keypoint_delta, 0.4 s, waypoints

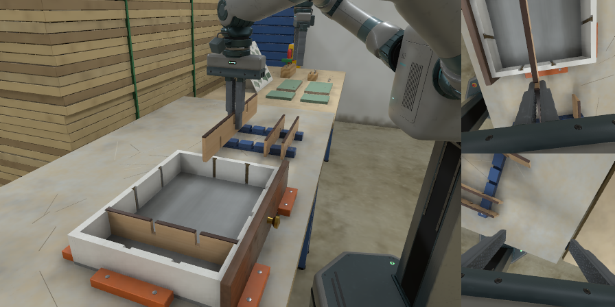R 261 183 1278, 0 100 0, 9 0 100, 128. L 14 266 762, 0 100 1, -94 0 35, 8. Base. Camera 426, 1 42 91, 100 -1 0

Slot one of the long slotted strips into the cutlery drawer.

R500500500 L474508324507500497492500502 B500500500
